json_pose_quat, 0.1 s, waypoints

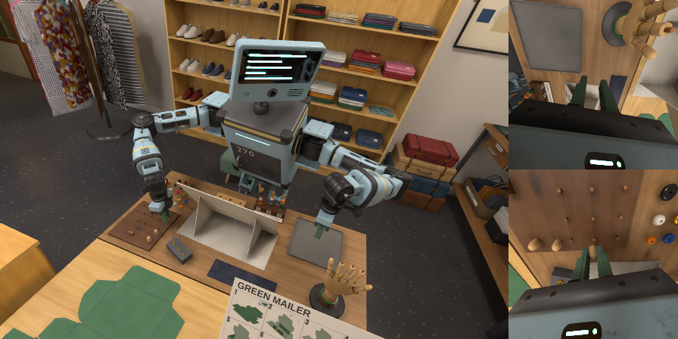R 486 -232 831, -3 11 -99, -96 -29 0, 14. L 386 392 1030, 1 -1 -100, 100 -3 1, 23. Base. Camera 1015 377 1703, -74 -30 -60, -45 89 10
{"right": {"position": [0.486, -0.232, 0.831], "rotation": [0.033, -0.803, 0.593, 0.044], "gripper": 0.014}, "left": {"position": [0.386, 0.392, 1.030], "rotation": [0.006, 0.716, 0.698, 0.001], "gripper": 0.023}, "base": [0.000, 0.000, 0.000]}

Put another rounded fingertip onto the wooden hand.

{"right": {"position": [0.487, -0.234, 0.850], "rotation": [0.034, -0.803, 0.593, 0.044], "gripper": 0.000}, "left": {"rotation": [0.007, 0.717, 0.697, 0.000]}, "base": [0.000, 0.000, -0.001]}
